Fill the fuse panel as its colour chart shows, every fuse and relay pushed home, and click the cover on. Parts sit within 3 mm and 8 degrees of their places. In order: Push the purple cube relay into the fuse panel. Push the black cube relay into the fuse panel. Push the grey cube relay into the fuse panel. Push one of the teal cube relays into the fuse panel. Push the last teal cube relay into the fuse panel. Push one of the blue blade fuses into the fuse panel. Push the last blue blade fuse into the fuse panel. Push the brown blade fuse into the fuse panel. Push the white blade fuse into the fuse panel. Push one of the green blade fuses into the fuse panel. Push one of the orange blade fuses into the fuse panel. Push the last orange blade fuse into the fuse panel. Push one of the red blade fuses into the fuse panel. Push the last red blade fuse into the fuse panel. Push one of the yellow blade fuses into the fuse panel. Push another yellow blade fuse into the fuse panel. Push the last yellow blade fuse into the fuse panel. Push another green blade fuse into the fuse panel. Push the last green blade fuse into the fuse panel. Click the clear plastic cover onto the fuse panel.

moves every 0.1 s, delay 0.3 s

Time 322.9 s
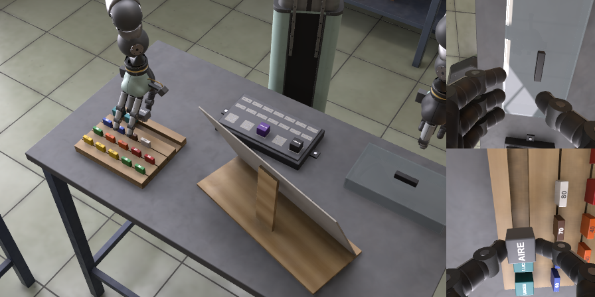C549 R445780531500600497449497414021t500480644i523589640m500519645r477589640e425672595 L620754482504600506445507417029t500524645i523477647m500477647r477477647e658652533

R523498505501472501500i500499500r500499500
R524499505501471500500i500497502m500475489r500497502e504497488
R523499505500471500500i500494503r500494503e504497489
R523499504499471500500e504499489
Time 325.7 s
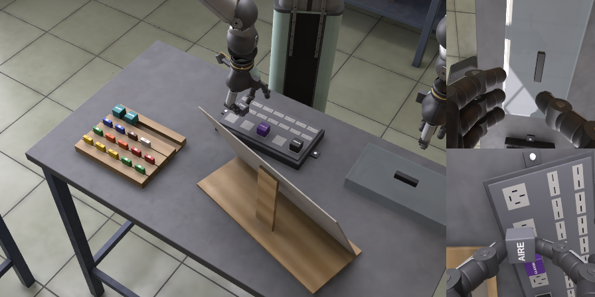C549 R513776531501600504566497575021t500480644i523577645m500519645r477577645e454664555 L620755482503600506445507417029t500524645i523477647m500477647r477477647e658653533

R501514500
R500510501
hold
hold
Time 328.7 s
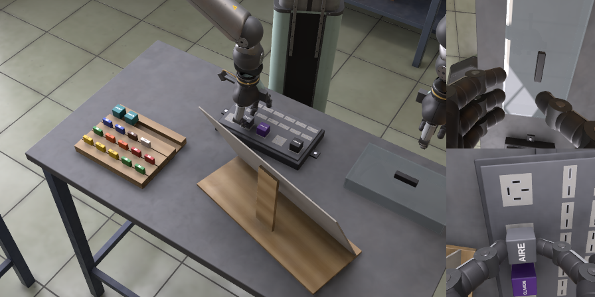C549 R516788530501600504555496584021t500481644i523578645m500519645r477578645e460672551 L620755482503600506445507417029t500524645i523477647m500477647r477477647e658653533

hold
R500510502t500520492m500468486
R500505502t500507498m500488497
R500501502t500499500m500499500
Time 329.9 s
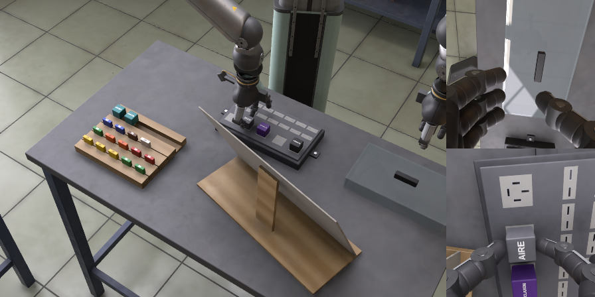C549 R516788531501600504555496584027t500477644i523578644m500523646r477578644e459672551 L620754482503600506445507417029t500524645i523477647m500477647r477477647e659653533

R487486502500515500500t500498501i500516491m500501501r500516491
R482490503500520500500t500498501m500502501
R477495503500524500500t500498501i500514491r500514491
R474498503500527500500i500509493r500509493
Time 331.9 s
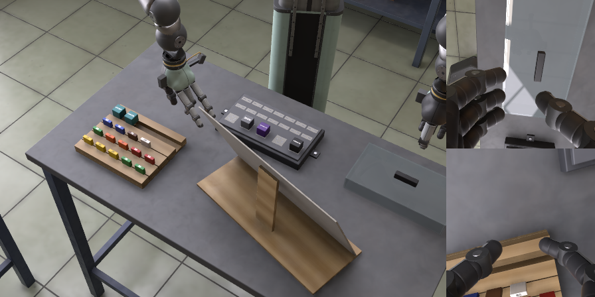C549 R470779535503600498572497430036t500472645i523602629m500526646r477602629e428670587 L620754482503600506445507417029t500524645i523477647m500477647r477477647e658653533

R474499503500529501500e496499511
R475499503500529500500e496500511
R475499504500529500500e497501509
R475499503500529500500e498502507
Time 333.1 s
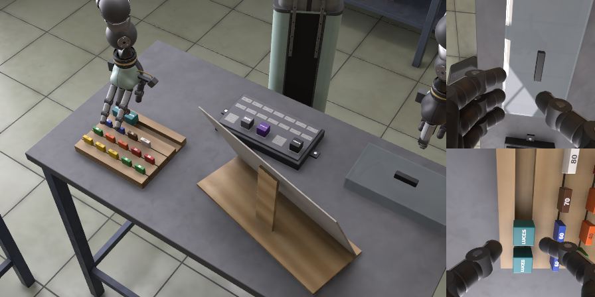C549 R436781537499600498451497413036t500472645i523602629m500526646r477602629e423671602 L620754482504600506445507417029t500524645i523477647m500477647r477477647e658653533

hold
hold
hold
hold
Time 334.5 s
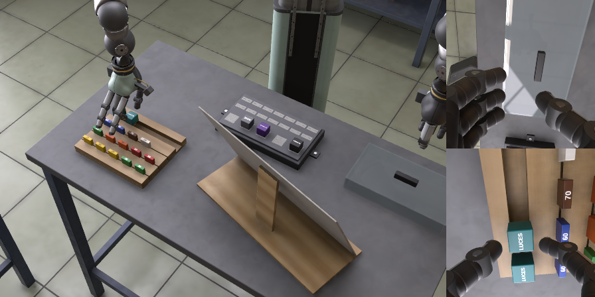C549 R434787537499600497445497416036t500472645i523602629m500526646r477602629e423674601 L620754482504600506445507417029t500524645i523477647m500477647r477477647e658653533

Rt500505500m500495500
Rt500501500m500499500
R501499501t500507498i500498502m500489497r500498502
Rt500517494i500496504m500474489r500496504
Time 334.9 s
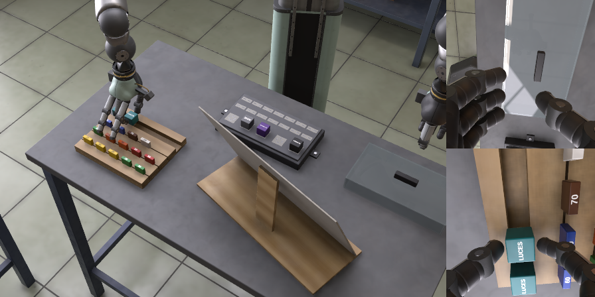C549 R434791537499600497445497416030t500475645i523602629m500523646r477602629e424675599 L620755482504600506445507417029t500524645i523477647m500477647r477477647e658653533

Rt500527488i500494505m500462479r500494505
R501498501t500525489i500494505m500466482r500494505
R501493501t500523490i500494505m500468484r500494505
R501487501t500520492i500494505m500471486r500494505
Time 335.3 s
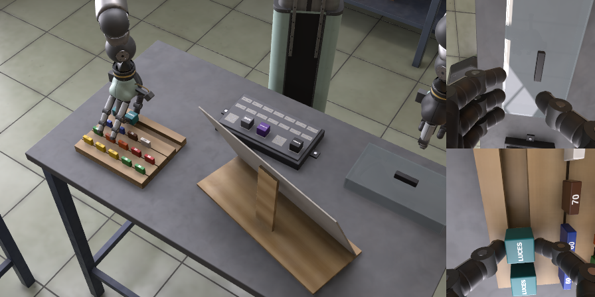C549 R434791537499600497445497416023t500478644i523601630m500519646r477601630e424675599 L620754482504600506445507417029t500524645i523477647m500477647r477477647e658653533

R501481501t500518493i500493505m500473488r500493505
R502478501m500474489
R506478502500496500500t500517494m500475490
R512479502500491500500t500516494i500496502m500476490r500496502
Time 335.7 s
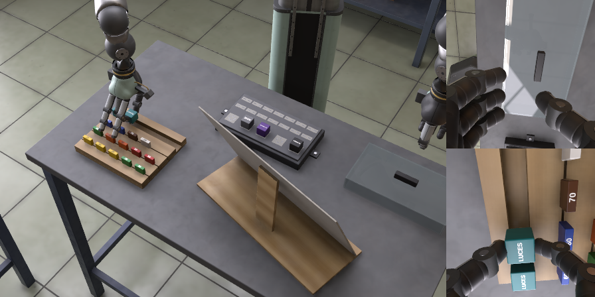C549 R434789537499600497445497416021t500479644i523596635m500518646r477596635e423674600 L620755482504600506445507417029t500524645i523477647m500477647r477477647e658653533

R518483503500486500500i500496503r500496503
R524489504500480500500t500515495i500495503m500477491r500495503e501495495
R531495504500475500500t500514495m500478491e502495491
R535498504500472500500i500500499r500500499
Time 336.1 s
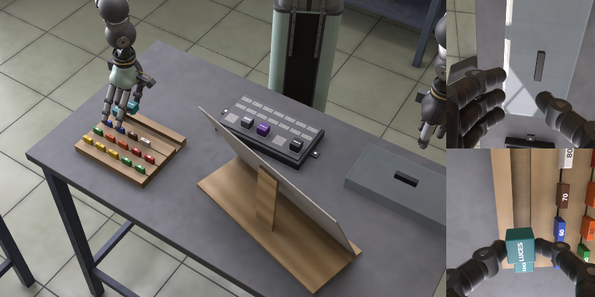C549 R436780538499600497449497414022t500479644i523589640m500519646r477589640e422672604 L620754482504600506445507417029t500524645i523477647m500477647r477477647e658653533

R535499503500472500500i500500499m500479491r500500499
R536499502500471500500i500499500m500479492r500499500
R535499502500471500500t500513495i500495502m500480492r500495502
R536499501500471500500i500494503r500494503
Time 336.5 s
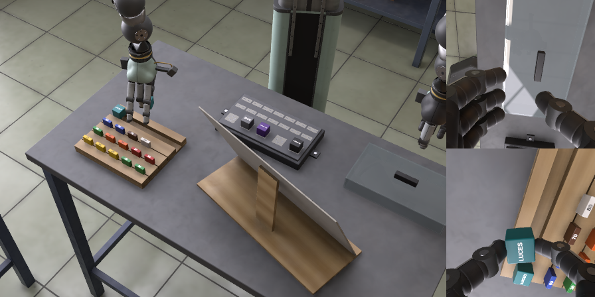C549 R449777539501600496484496401022t500479644i523584643m500519646r477584643e423670602 L620755482504600506445507417029t500524645i523477647m500477647r477477647e658653533

R535499500500471500500
R536499499500471500500e510497474
R536499498500471500500e512497472
R535499496500471500500e514499471
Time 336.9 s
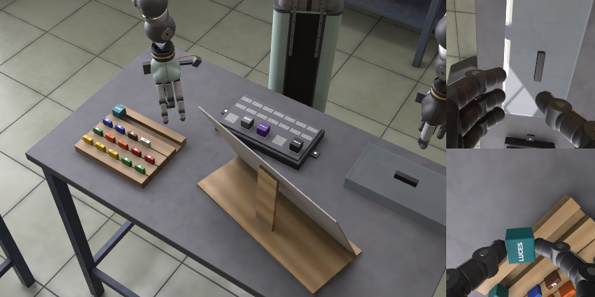C549 R464777539502600497528497404022t500479644i523580644m500519646r477580644e425671595 L620754482504600506445507417029t500524645i523477647m500477647r477477647e658653533

R535499496500471500500e516499470
R535499495500471500500
R534499494500471500500
R534499494500472500500
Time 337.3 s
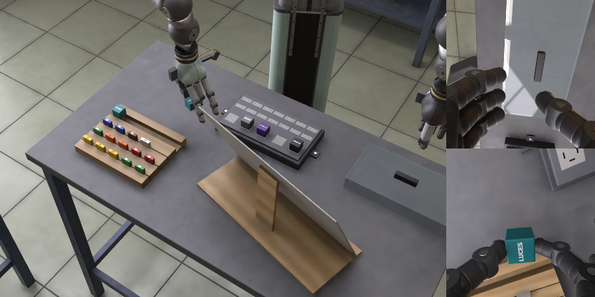C549 R479777538503600498567497426022t500479644i523578645m500519646r477578645e430670584 L620755482504600506445507417029t500524645i523477647m500477647r477477647e658652533

R534499493500472499500
R534499492500471499500e526497469
R533499490500471500500
R533498489500471500500
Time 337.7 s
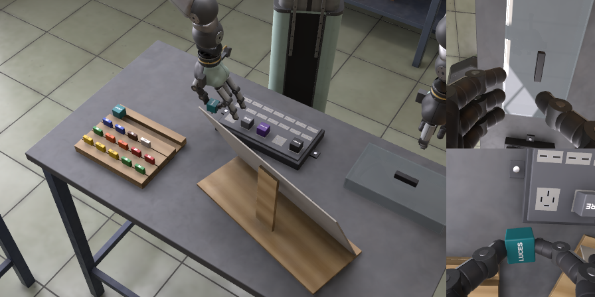C549 R494777535504600500592497461022t500479644i523578645m500519646r477578645e438670572 L620755482504600506445507417029t500524645i523477647m500477647r477477647e658652533

R533499489500471500500
R532499488499472500500
R532499488499471500500
R531499487500471500500
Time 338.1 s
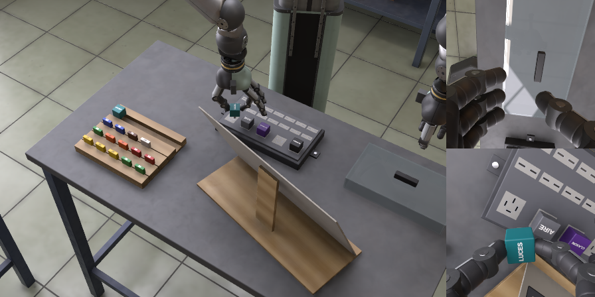C549 R509777531504600502600496505022t500479644i523578645m500519646r477578645e449668559 L620755482503600506445507417029t500524645i523477647m500477647r477477647e658653533

R531499485500471500500e536495479
R530499485499472500500t500516494i500501500m500475489r500501500e536493481
R526501486499475500500t500525489i500502499m500464480r500502499
R523504488500478500500t500527487i500501500m500461477r500501500
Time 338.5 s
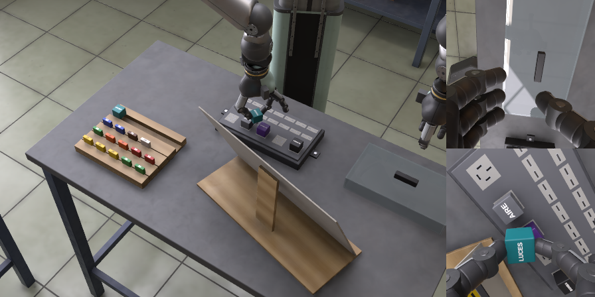C549 R523777525503600504588496547022t500479644i523578645m500519646r477578645e463668549 L620755482503600506445507417029t500524645i523477647m500477647r477477647e658652533

R516509492500483500500t500528487i500499500m500460477r500499500
R511511494499489500500
R505514498499495500500
R501514500
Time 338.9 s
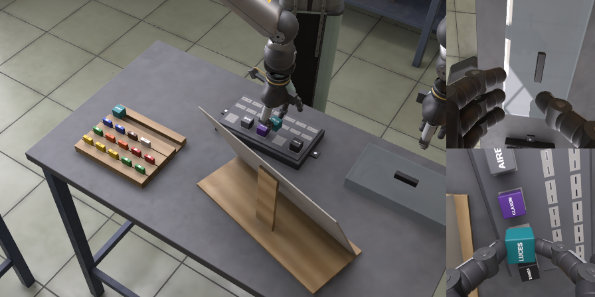C549 R534778519501600504567496575021t500479644i523579645m500519646r477579645e477666542 L620755482503600506445507417029t500524645i523477647m500477647r477477647e658652533

R498509501
R498502501500500500500
hold
R500499502
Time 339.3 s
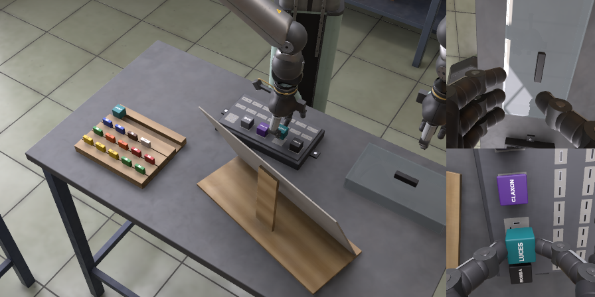C549 R538783517500600504555496583021t500480644i523578645m500519646r477578645e482670541 L620755482503600506445507417029t500524645i523477647m500477647r477477647e658652533

hold
hold
hold
R498500501
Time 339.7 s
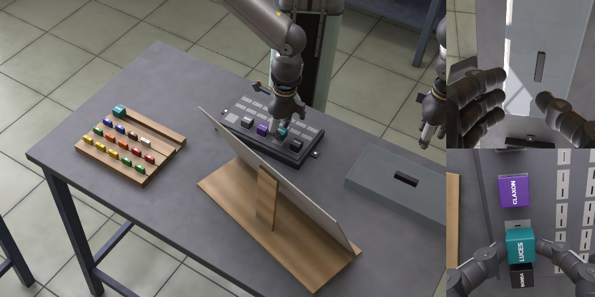C549 R538785517500600504555496583021t500480644i523578645m500519646r477578645e482670541 L620755482503600506445507417029t500524645i523477647m500477647r477477647e658652533

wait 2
R499499502
hold
R499499501
R498499500501499499500
R498500500
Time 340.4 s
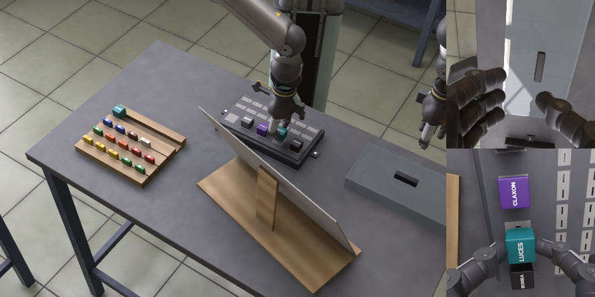C549 R538785517500600504555496583021t500480644i523578645m500519646r477578645e482671541 L620755482503600506445507417029t500524645i523477647m500477647r477477647e658652533

R499502501
R499504501
R499504501
R500504501
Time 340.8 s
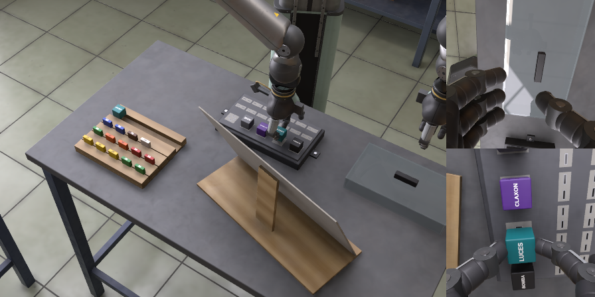C549 R537785516501600505554495584021t500480644i523578645m500519646r477578645e482671541 L620755482503600506445507417029t500524645i523477647m500477647r477477647e658652533

R500504502
R499504502
hold
hold
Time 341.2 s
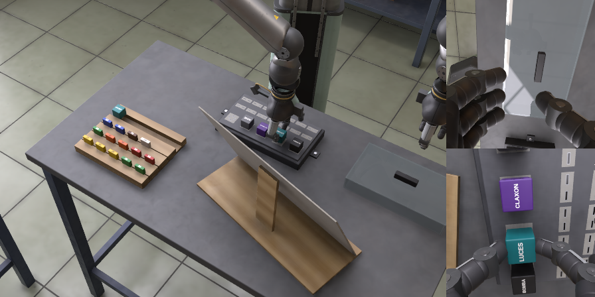C549 R537787516501600505554495584021t500480644i523578645m500519646r477578645e482672541 L620755482503600506445507417029t500524645i523477647m500477647r477477647e658652533

R499505502
R499507502
R499509502
R499512502
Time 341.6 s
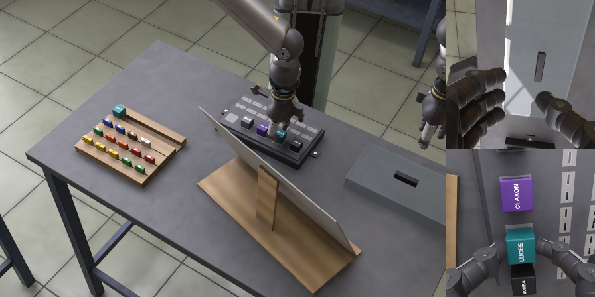C549 R537787516501600505554495584021t500480644i523578645m500519646r477578645e482672541 L620755482503600506445507417029t500524645i523477647m500477647r477477647e658652533

R499513502
R499511502
hold
Rt500520492m500468485
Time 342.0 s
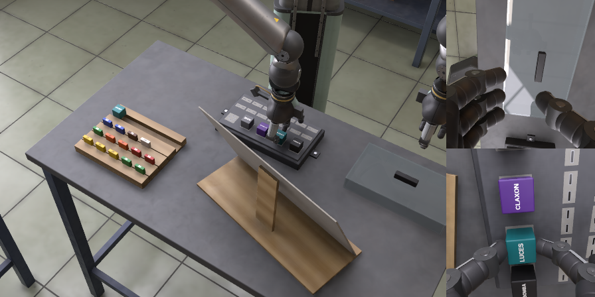C549 R537789516501600505554495584021t500481644i523578645m500519646r477578645e483673541 L620754482503600506445507417029t500524645i523477647m500477647r477477647e658652533

R499506502t500507498m500488497
R499501502t500499500m500499500
R499500502m500500501
R500499502t500499500
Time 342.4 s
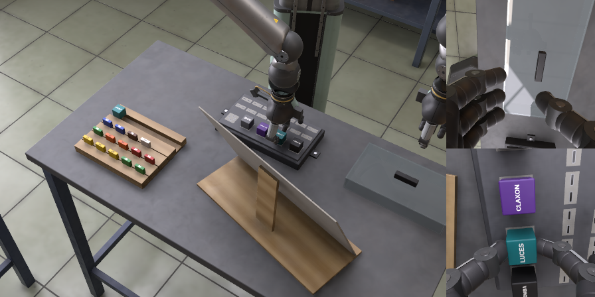C549 R537789516501600505554495584021t500481643i523578645m500519645r477578645e483674541 L620754483503600506445507417029t500524645i523477647m500477647r477477647e658652533

R500498503t500499500m500499500
R500496503t500497500m500501499
R499490502t500495500i500508496m500504499r500508496
R499484502500501499500t500494501i500516491r500516491
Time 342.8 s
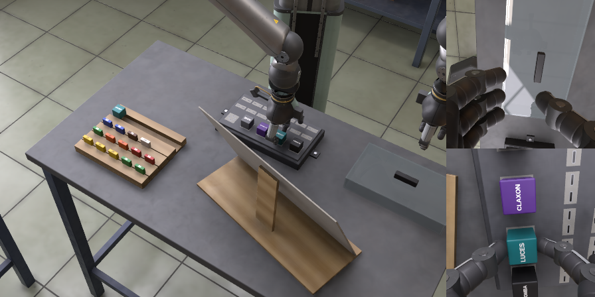C549 R537789516501600505554495584025t500479644i523578645m500522647r477578645e482673541 L620755482503600506445507417029t500524645i523477647m500477647r477477647e658652533

R495481503500504499500i500517490r500517490
R489481505500508500500t500497501i500516490m500502501r500516490
R481486509500515500500i500511492r500510492
R476491511500520500500i500507494r500507494e475496510
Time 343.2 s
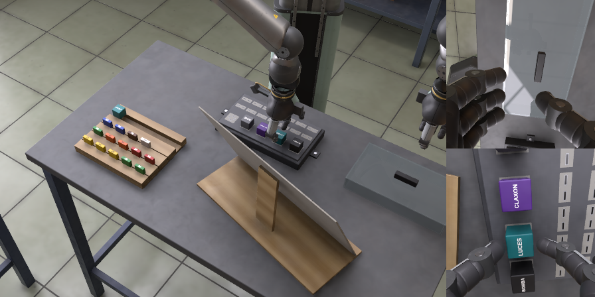C549 R537785517502600505555495583032t500475644i523584642m500524646r477584642e481671541 L620754482503600506445507417029t500524645i523477647m500477647r477477647e658652533

R470495513500524500500r500504496e471498513
R466498514500527500500i500502498
R464500515500529500500r500502499
R464500515500529500500
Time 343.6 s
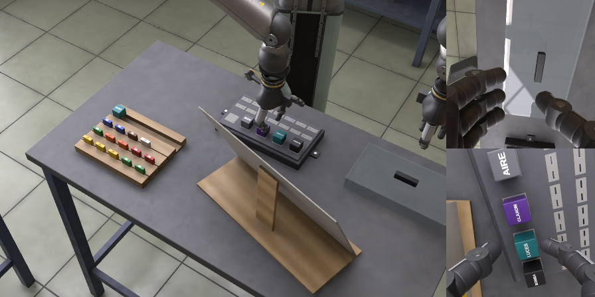C549 R530779520503600504571495570037t500472645i523600631m500526647r477599632e471668545 L620755482503600506445507417029t500524645i523477647m500477647r477477647e658652533

R465500514500529500500
R465500513500529500500
R464500513500529500500e474501524
R464499512500529501500
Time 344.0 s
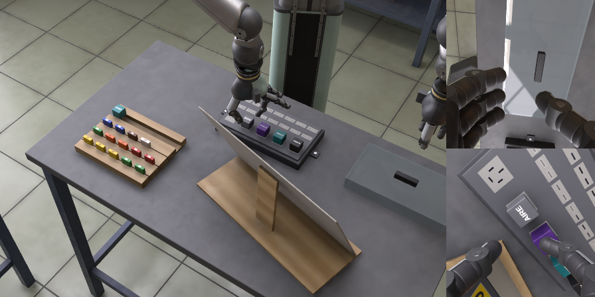C549 R515779525504600503594495534037t500472645i523602629m500526647r477603629e456669554 L620755482503600506445507417029t500524645i523477647m500477647r477477647e658652533

R464499512500529500500
R465500511500528500500
R464499511500529500500
R464499511500529500500
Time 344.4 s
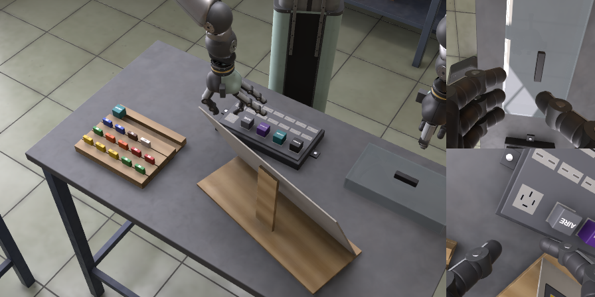C549 R499778530504600501599496490037t500472645i523602629m500526647r477603629e443670566 L620754482503600506445507417029t500524645i523477647m500477647r477477647e658651533

R464500510500529500500
R465500509500528501500
R464499509500529501500e488499524
R464499509500529500500e489497524
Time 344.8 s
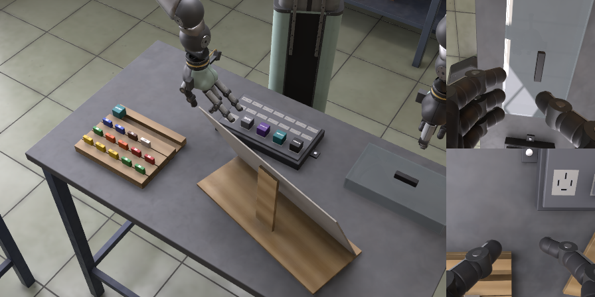C549 R483778535504600499585496448037t500472645i523602629m500526647r477603629e432671580 L620755482503600506445507417029t500524645i523477647m500477647r477477647e658652533

R465499508500528500500
R464499508500529500500
R464499507500529500500
R464499507500529500500
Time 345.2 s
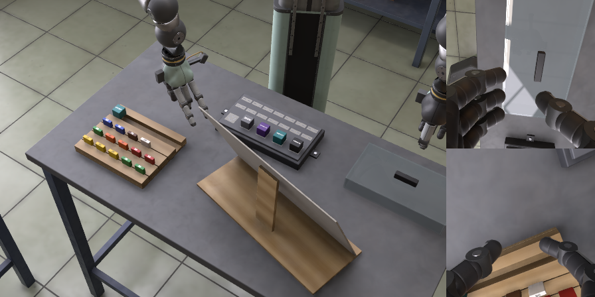C549 R467779538503600497555496417037t500472645i523602629m500526647r477603629e426670592 L620755482503600506445507417029t500524645i523477647m500477647r477477647e658652533

R464499506501529500500
R464499506501529500500
R464499505500529501500
R464500505500528501500
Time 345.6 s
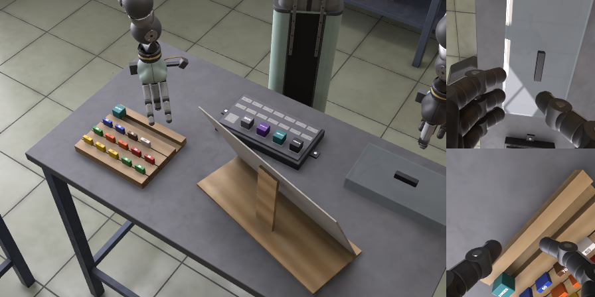C549 R451779541502600497514496401037t500472645i523602629m500526647r477603629e423670602 L620754482503600506445507417029t500524645i523477647m500477647r477477647e658652533

R468502505500525500500
R473506504500522500500
R479512502500517501500
R487515501500511501500
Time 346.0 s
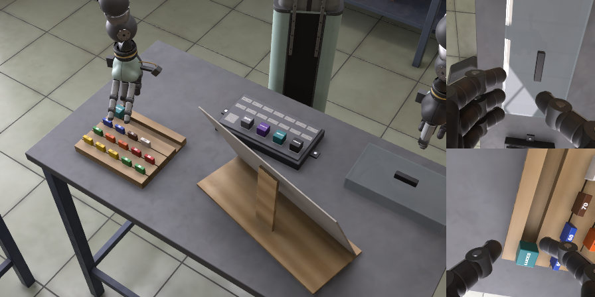C549 R435779543500600497470497405037t500472645i523602629m500526647r477603629e421671608 L620754482504600506445507417029t500524645i523477647m500477647r477477647e658652533

R494510502500505500500
hold
hold
hold
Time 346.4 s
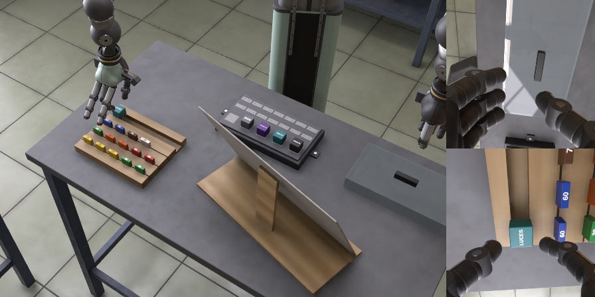C549 R425783544499600498448498415037t500472645i523602629m500526647r477603629e422672608 L619754482504600506445507417029t500524645i523477647m500477647r477477647e658652533

hold
hold
R502499499
R503499499
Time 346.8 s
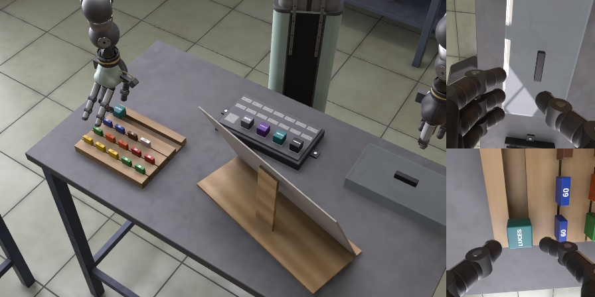C549 R424785544499600498445498416037t500472645i523602629m500526647r477603629e422673608 L620754482504600506445507417029t500524645i523477647m500477647r477477647e658652533

hold
hold
hold
R501504502499501500500e500498495
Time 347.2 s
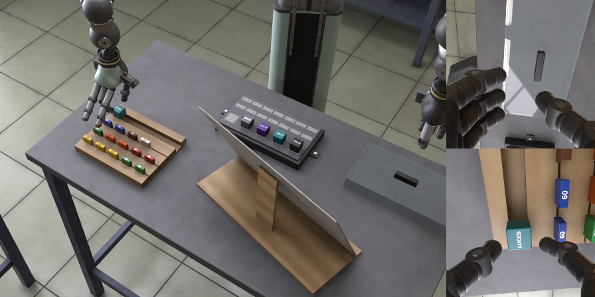C549 R425785543499600498445498416037t500472645i523602629m500526647r477603629e422673608 L620754482504600506445507417029t500524645i523477647m500477647r477477647e658652533

R501509502e501500495
R501510501
R501510502t500502500m500498500
R501507502t500505500m500494500
R500503501
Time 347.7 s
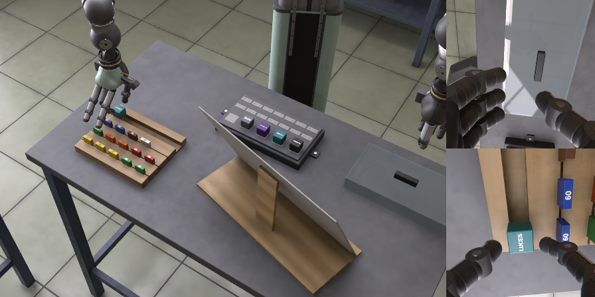C549 R425787544499600497445497417037t500472645i523602629m500526647r477603629e422672607 L620755482504600506445507417029t500524645i523477647m500477647r477477647e658652533

R501501501t500505500m500494500
Rm500495499
Rt500511497i500497503m500483494r500498502
R501498501t500518493i500494505m500473488r500494505
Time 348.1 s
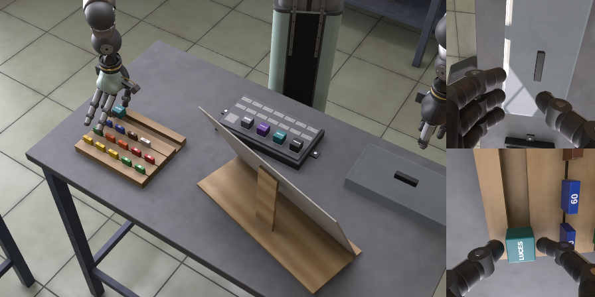C549 R425791544499600497445497417029t500475645i523602629m500522647r477603629e422674606 L620754482504600506445507417029t500524645i523477647m500477647r477477647e658652533

Ri500494505m500475489r500492506
Rt500516494i500494505m500478491r500493506
R501493501t500514495i500494505m500480492r500494505
R501487501t500513496i500493505m500481493r500493505
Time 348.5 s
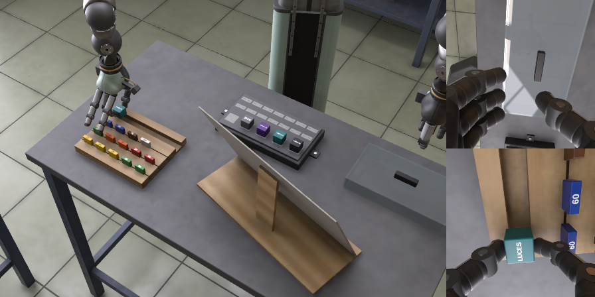C549 R425791544499600497445497417022t500478645i523600631m500518646r477601631e422674606 L620754482504600506445507417029t500524645i523477647m500477647r477477647e658652533

R501481501t500512496i500493505m500482493r500494504
R502478501500499500500
R505476500500496500500t500511497i500495503m500483494r500496502
R508477500500492500500m500484494r500495503
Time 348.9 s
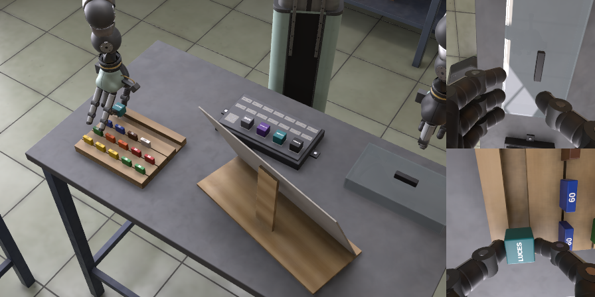C549 R425788544499600497445497417022t500478644i523593637m500518646r477593637e422673607 L620755482504600506445507417029t500524645i523477647m500477647r477477647e658652533

R514482500500485500500r500495503
R519488499500480500500t500511497i500497502m500485495r500495502
R523494500500476500500t500510497i500497502m500486495r500497501
R526497499500472500500t500509497m500487496r500498501
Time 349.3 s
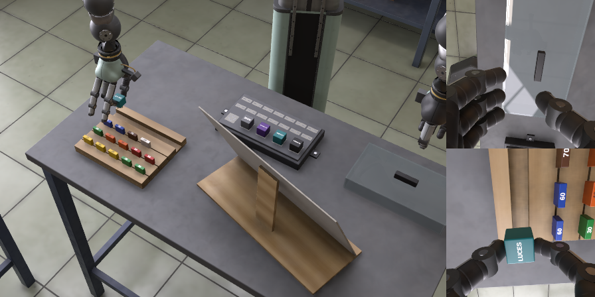C549 R426780544499600497448497414022t500478645i523587641m500518646r477587641e421671611 L620754482504600506445507417029t500524645i523477647m500477647r477477647e658652533

R527499499500471500500t500508497i500499500m500488496r500496502e502497487
R527499499500471500500i500501499m500489496
R527499499500471500500t500507498i500501499m500490497r500497501
R526499499500471500500i500498501r500498501
